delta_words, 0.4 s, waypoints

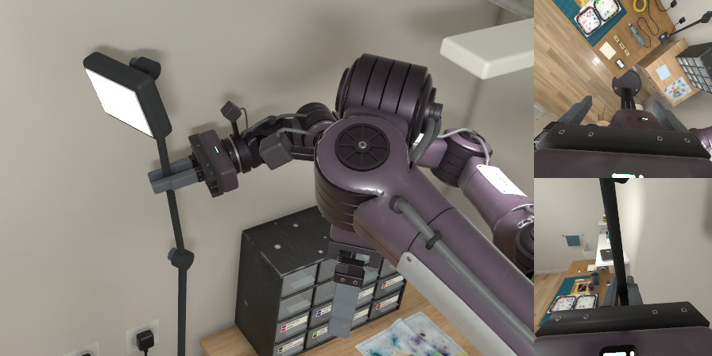R -122 686 910, -91 23 -35, -38 -9 92, 14. L 122 485 500, 0 100 0, 22 0 97, 110. Camera 2097, 5 59 81, 100 -8 0

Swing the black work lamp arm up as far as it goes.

R right 5 up 4 away 9 tipnear 1 open 20 L right 4 up 1 away 5 tipaway 0
